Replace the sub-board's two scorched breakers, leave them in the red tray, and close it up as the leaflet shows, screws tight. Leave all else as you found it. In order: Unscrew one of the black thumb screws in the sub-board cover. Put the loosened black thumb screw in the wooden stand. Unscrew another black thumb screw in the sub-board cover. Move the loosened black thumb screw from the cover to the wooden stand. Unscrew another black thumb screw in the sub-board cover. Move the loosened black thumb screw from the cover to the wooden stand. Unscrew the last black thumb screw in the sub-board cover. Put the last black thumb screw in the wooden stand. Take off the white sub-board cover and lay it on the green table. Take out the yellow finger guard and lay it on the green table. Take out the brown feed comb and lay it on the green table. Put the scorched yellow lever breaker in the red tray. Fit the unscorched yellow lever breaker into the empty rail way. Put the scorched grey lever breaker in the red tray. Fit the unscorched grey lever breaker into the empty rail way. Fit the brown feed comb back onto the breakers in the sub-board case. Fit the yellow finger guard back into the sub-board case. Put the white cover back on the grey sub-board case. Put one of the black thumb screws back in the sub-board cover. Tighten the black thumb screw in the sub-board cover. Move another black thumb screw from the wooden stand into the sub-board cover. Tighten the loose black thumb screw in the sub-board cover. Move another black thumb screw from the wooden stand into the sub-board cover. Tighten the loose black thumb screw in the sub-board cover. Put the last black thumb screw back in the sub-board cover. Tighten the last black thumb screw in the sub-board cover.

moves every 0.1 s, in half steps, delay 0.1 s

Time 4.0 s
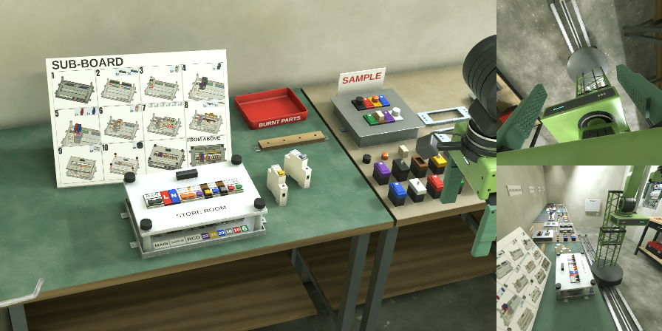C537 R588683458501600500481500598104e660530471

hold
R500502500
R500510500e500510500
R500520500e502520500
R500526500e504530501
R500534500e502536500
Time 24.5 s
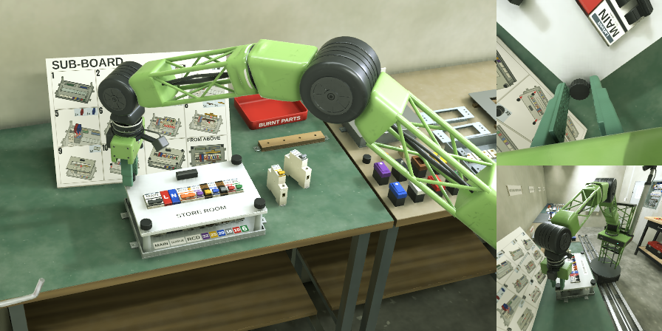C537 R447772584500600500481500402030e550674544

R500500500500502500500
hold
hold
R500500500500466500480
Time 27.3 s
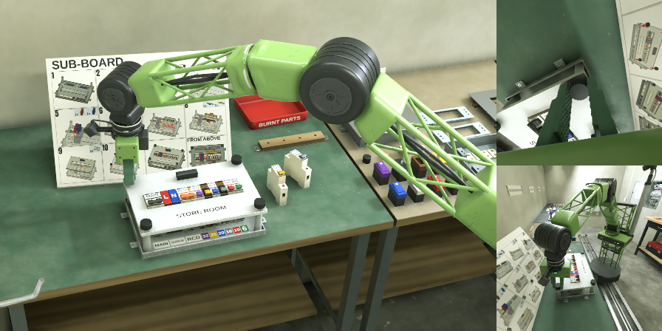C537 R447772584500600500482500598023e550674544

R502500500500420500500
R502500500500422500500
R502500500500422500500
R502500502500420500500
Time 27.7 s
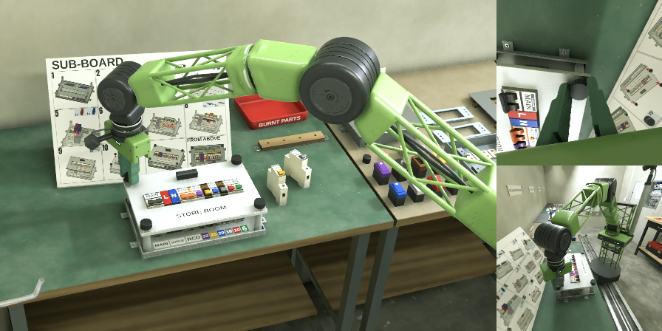C537 R447772584500600500429500570023e550674544

R502500502500420500500
R502500502500422500500
R502500502500422500500
R502500502500420500500
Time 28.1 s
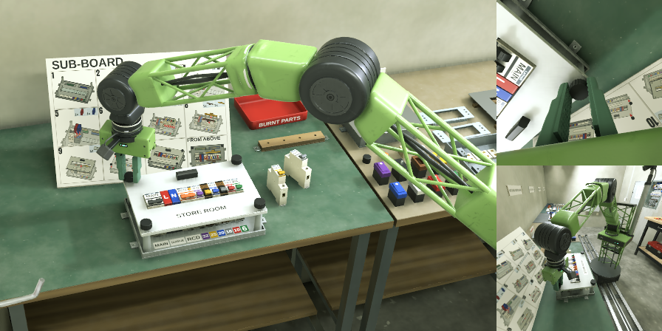C537 R447772584500600499400500509023e550674544

R502500502500420500500
R502500502500422500500
R500500502500422500500
R500500502500422500500
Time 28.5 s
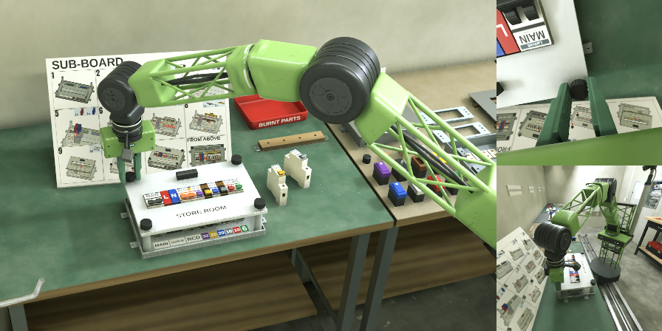C537 R447772584500600499413500450023e550674544

R500500502500420500500
R500500502500426500510
R500500502500456500508
R500500502500486500500
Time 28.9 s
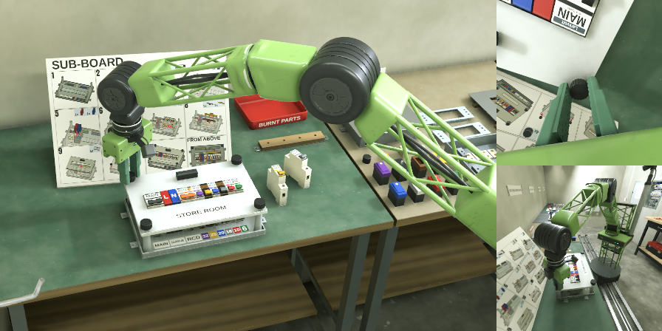C537 R447772584500600500447500415031e550674544

hold
hold
hold
R500500500500534500500
R500500500500568500500
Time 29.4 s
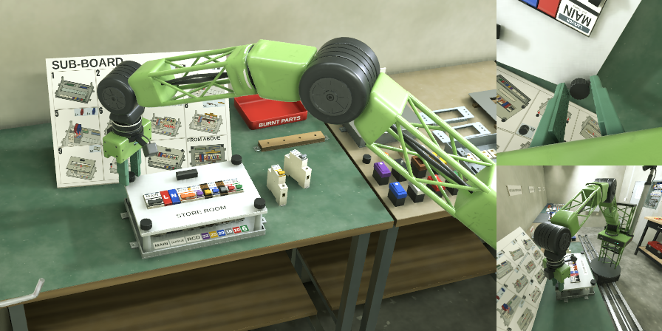C537 R447772584500600500439500420031e550674544

R500500500500578500500
R500500500500578500500
R500500500500578500500
R500500500500578500500
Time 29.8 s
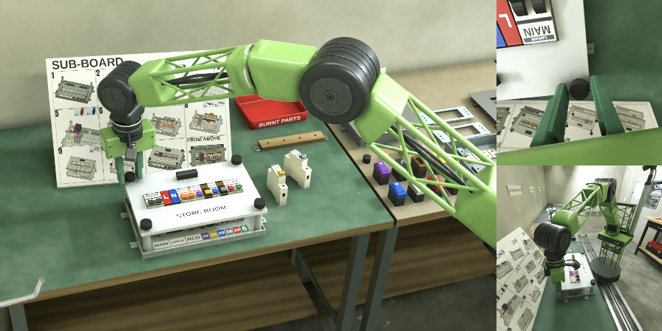C537 R447772584500600499405500469031e550674544

R500500500500580500500
R500500500500580500500
R500500500500578500500
R500500500500578500500
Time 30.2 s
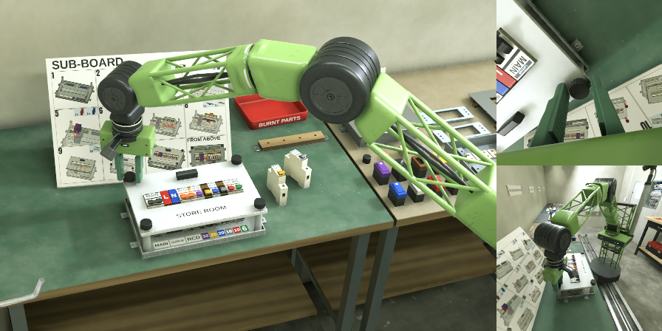C537 R447772584500600500404500529031e550674544

R500500500500578500500
R500500500500578500500
R500500500500580500500
R500500500500580500500
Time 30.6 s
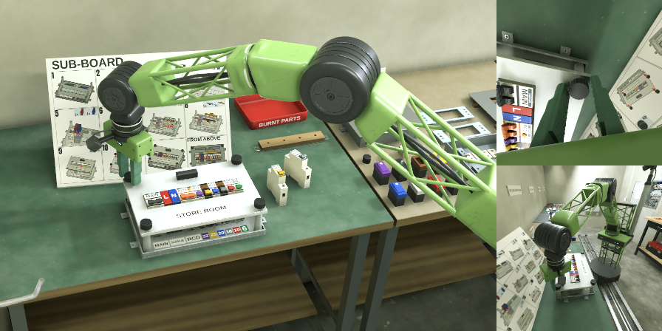C537 R447772584500600500438500579031e550674544

R500500500500578500500
R500500500500578500500
R500500500500580500500
R500500500500580500500
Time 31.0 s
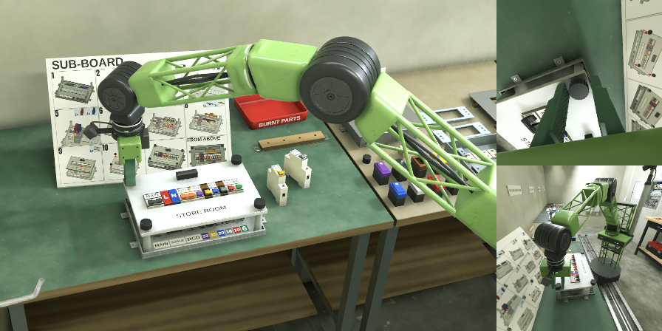C537 R447772584500600500486500599031e550674544

R500500500500578500500
R500500500500578500500
R500500500500578500500
R500500500500578500500
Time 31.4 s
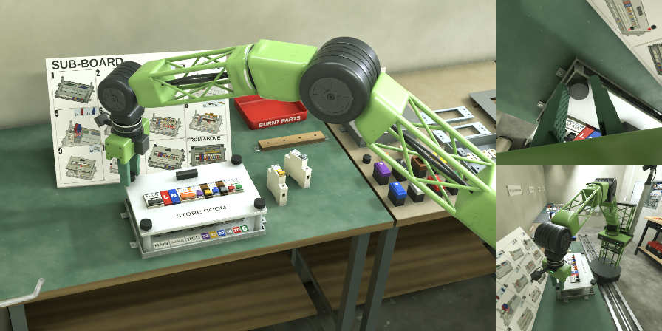C537 R447772584500600500546500589031e550674544

R500500500500580500500
R500500500500580500500
R500500500500578500500
R500500500500578500500
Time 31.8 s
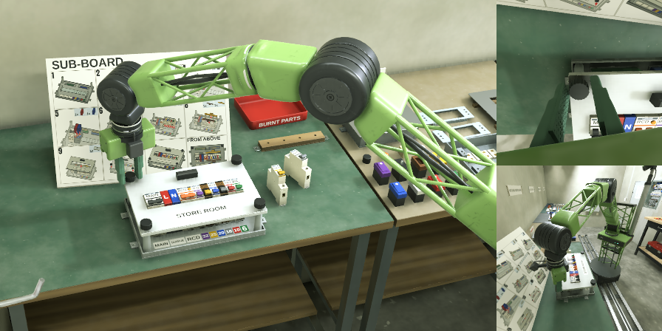C537 R447772584500600500592500540031e550674544

R500500500500578500500
R500500500500580500500
R500500500500580502500
R500500500500578502500
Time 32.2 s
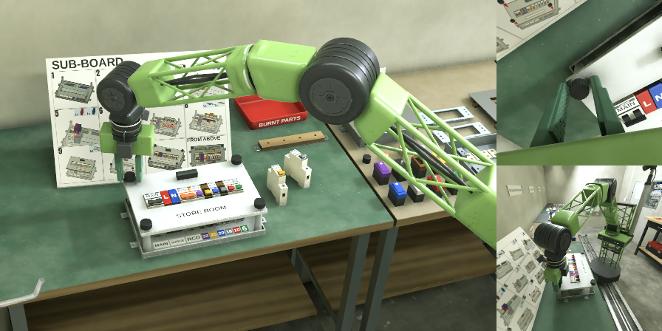C537 R447772584500600500599500488031e550675544

R502500500500578500500
R500500500500578500500
R500500500500578500500
R500500500500580500500
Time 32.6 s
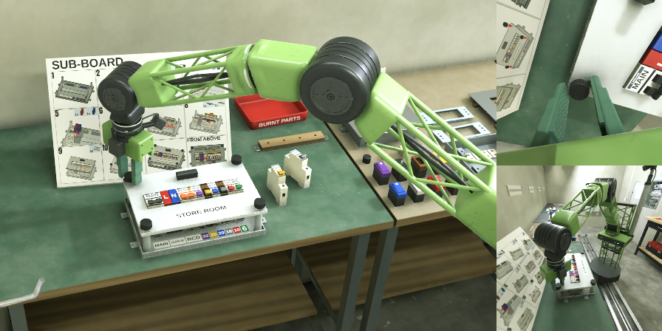C537 R447772584500600500569500428031e550674544

R500500500500580500500
R500500500500578500500
R500500500500578500500
R500500500500580500500
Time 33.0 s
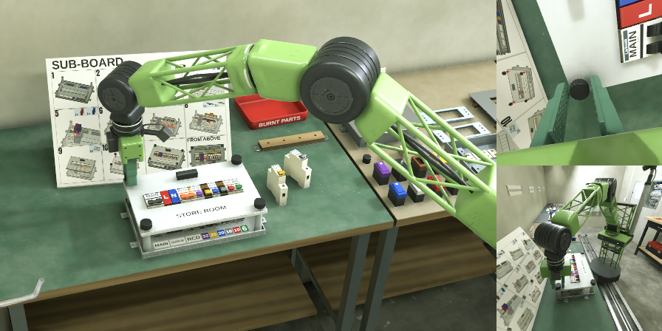C537 R447772584500600500516500401031e550674544

R500500500500574500500
R500500500500544500500
R500500500500514500500
hold
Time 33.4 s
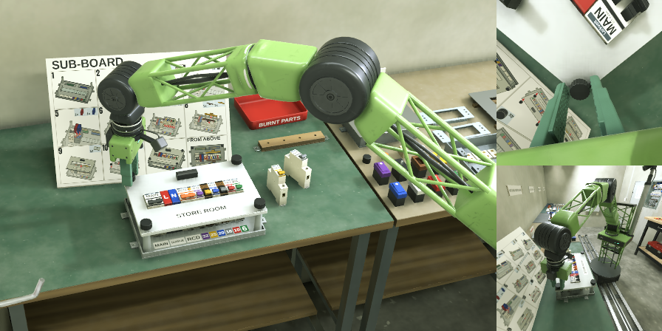C537 R447772584500600500480500402031e550674544

hold
R500500500500466500479
R500500500500432500500
R500500500500422500500
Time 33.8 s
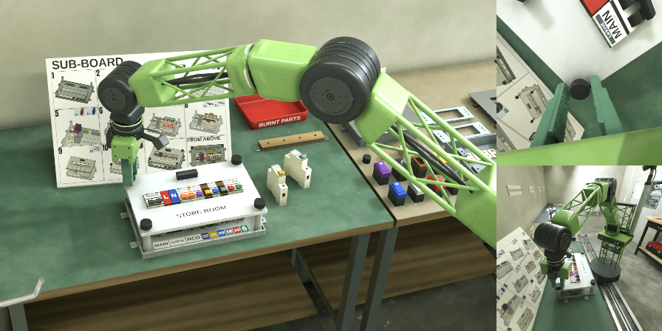C537 R447772584500600500506500400024e550674544

R500500500500422500500
R500500500500422500500
R500500500500420500500
R500500500500420500500
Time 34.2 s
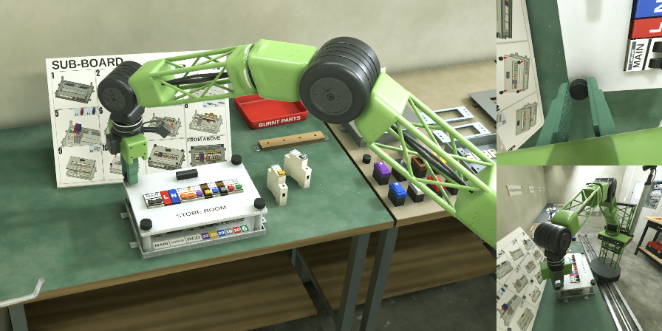C537 R447772584500600500562500421022e550674544

R500500500500422500500
R500500500500422500500
R500500500500420500500
R500500500500420500500
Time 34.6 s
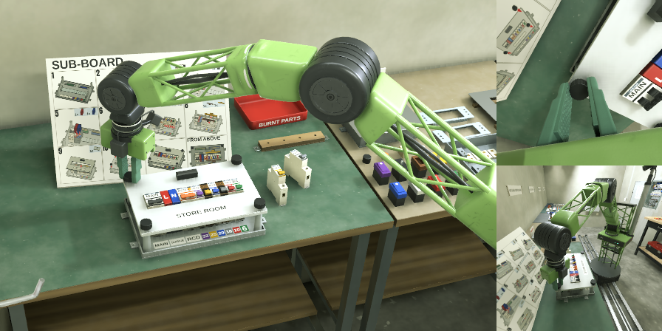C537 R447772584500600500593500463022e550674544

R500500500500422500500
R500500500500422500500
R500500500500420500500
R500500500500420500500
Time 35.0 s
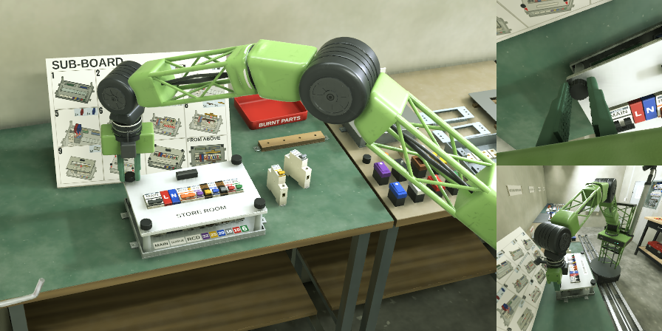C537 R447772584500600500595500531022e550674544

R502500500500422500500
R502500500500422500500
R502500500500420500500
R502500498500420500500
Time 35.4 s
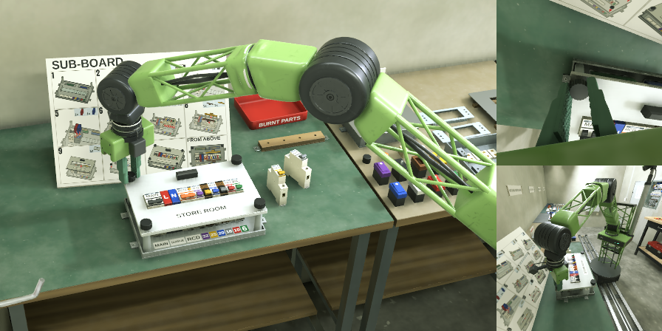C537 R447772584500600500560500580022e550674544

R502500500500422500500
R502500500500422500500
R502500500500422500500
R502500500500420500500
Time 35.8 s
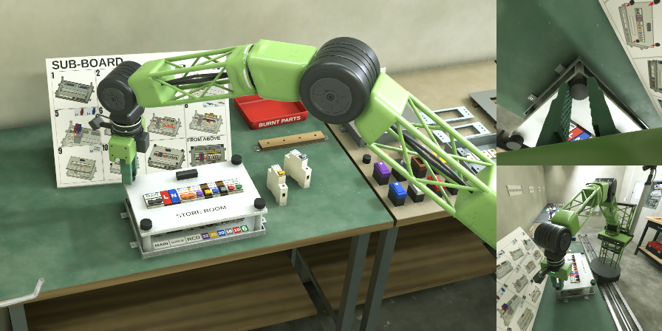C537 R447772584500600500512500599022e550674544

R502500500500420500500
R502500500500422500500
R502500500500422500500
R502500500500420500500
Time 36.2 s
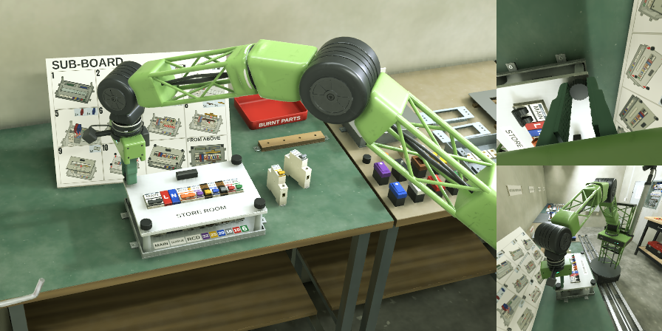C537 R447772584500600500446500584022e550674544

R502500500500420500500
R502500500500422498500
R502500502500422498500
R502500502500422500500
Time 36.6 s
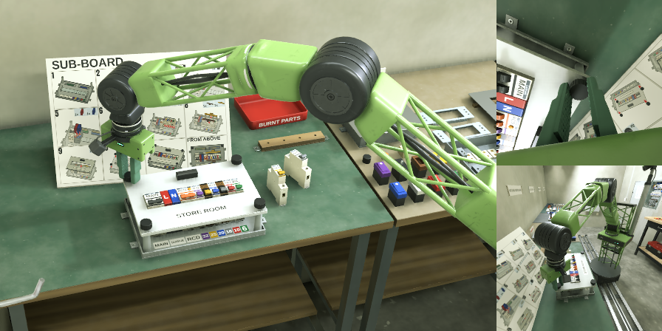C537 R447772584500600500408500538022e550674544

R502500502500422500500
R502500502500420498500
R502500502500420498500
R502500502500422498500
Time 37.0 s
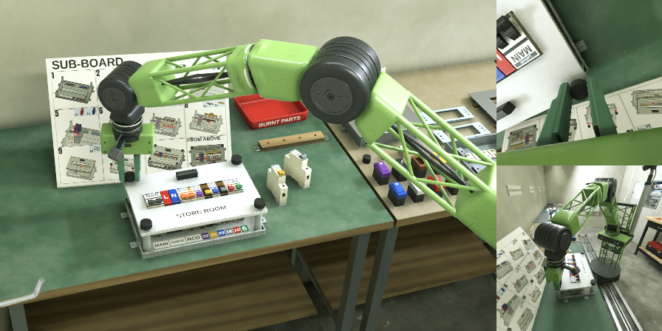C537 R447772584500600499402499478022e550674544

R502500502500422498500
R502500502500420498500
R500500502502420498500
R500500502502426500510
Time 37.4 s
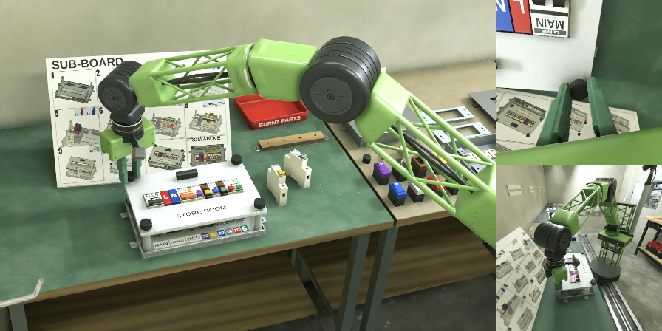C537 R447772584500600499427499432022e550674544

R500500502502456500508
R500500502502486498500
hold
R500500500500500500500
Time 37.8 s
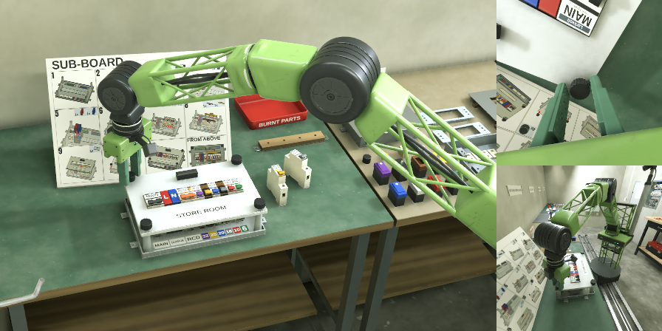C537 R447772584500600500448500414031e550674544

hold
hold
hold
R500500500500534500500
R500500500500568500500
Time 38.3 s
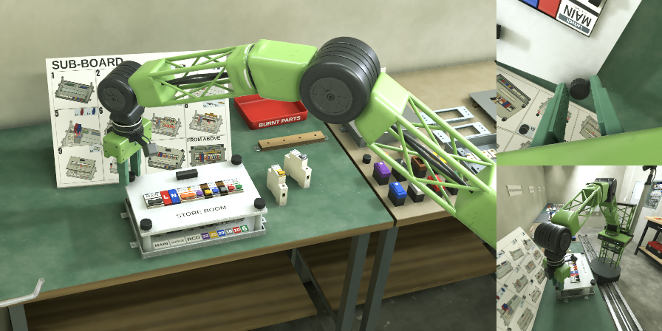C537 R447772584500600500448500414031e550674544

R500500500500578500500
R500500500500578500500
R500500500500580500500
R500500500500580500500
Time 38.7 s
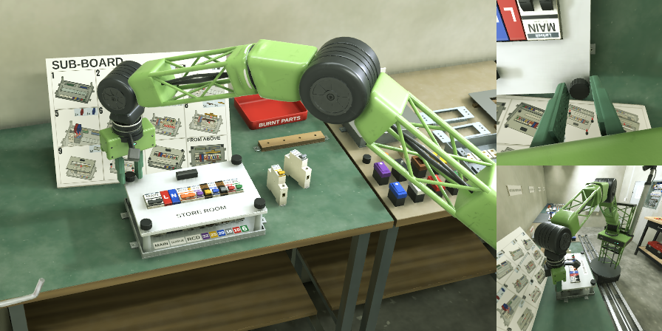C537 R447772584500600500408500462031e550674544

R500500500500578500500
R500500500500578500500
R500500500500580500500
R500500500500580500500
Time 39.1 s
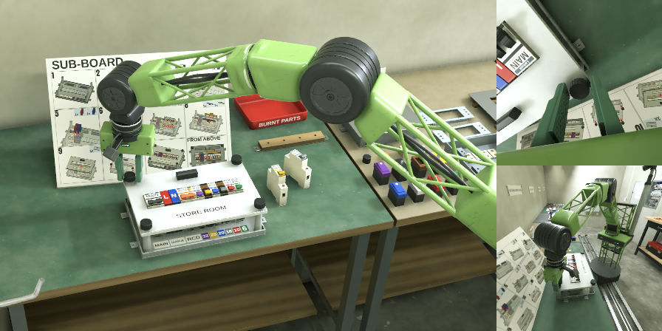C537 R447772584500600500402500522031e550674544

R500500500500578500500
R500500500500578500500
R500500500500578500500
R500500500500578500500
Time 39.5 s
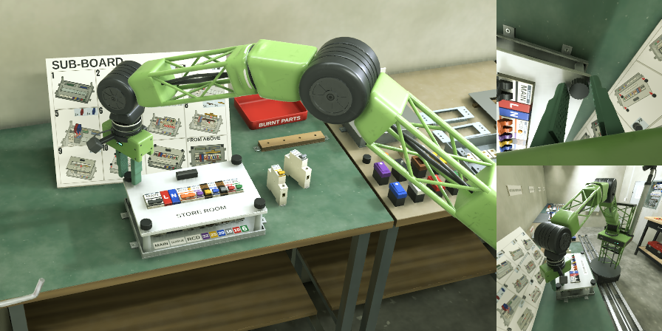C537 R447772584500600500432500574031e550674544

R500500500500580500500
R500500500500580500500
R500500500500578500500
R500500500500578500500
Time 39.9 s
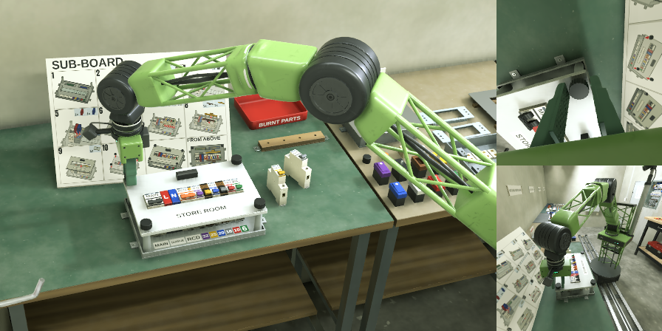C537 R447772584500600500479500598031e550674544

R500500500500578500500
R500500500500578500500
R500500500500580500500
R500500500500580500500
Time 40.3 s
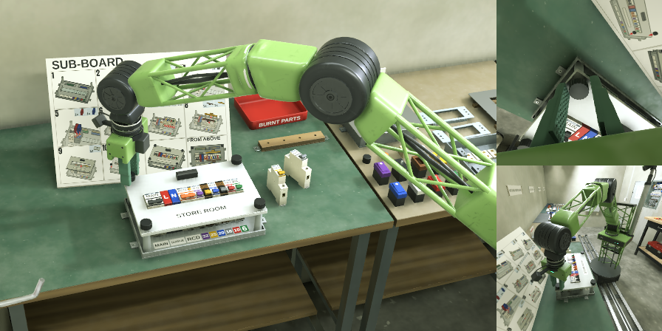C537 R447772584500600500546500589031e550674544

R500500500502578500500
R500500500502578500500
R500500500500580500500
R500500500500580502500
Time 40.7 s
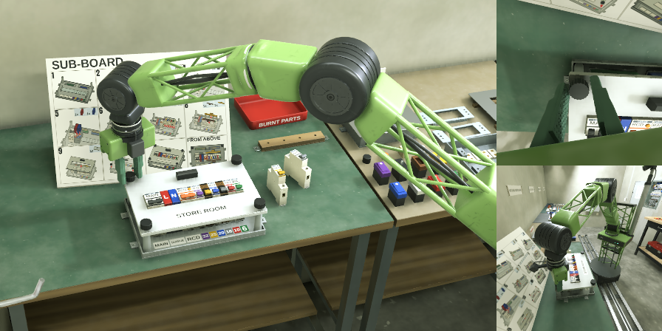C537 R447772584500600500588500547031e550674544

R500500500500578502500
R500498500500578500500
R500502502500578500500
R500502500500578500500
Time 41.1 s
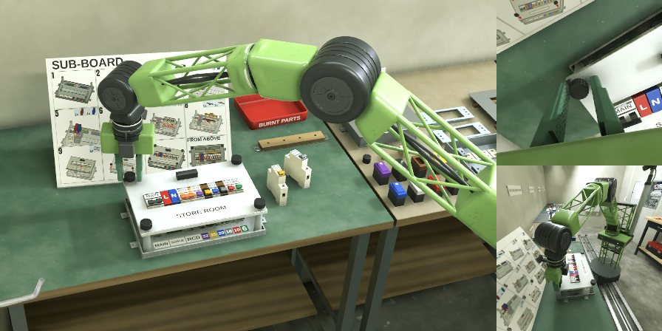C537 R447772584500600500599500488031e550674544

R500498500500580500500
R500500500500580500500
R500500498500578500500
R500500500500578500500
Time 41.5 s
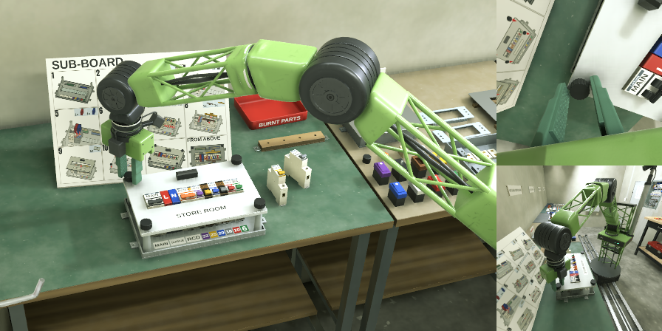C537 R447772584500600500574500433031e550674544

R500500500500578500500
R500500500500580500500
R500500500500580500500
R500500500500578500500
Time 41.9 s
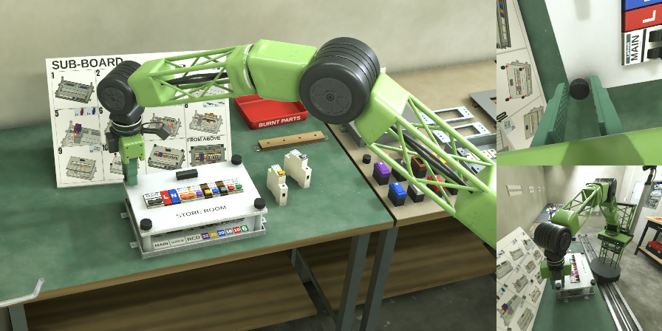C537 R447772584500600500522500403031e550674544

R500500500500572500500
R500500500500546500500
hold
hold
